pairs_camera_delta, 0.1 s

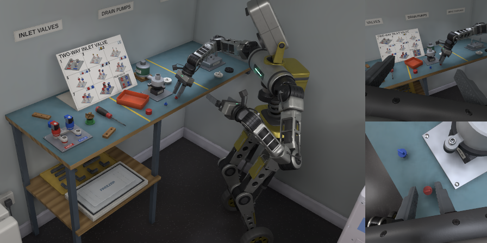R -32 -156 2196, -45 84 31, -50 -52 69, 32. L 157 -98 1670, -51 -47 72, 79 7 61, 110. Base. Camera 1154, 8 -82 -57

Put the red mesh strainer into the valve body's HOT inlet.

R: position x=-3 y=+6 z=+3 rotation rx=+0.0 ry=+0.0 rz=+0.1 | base forward=+0 left=+0 turn_left=+0.0
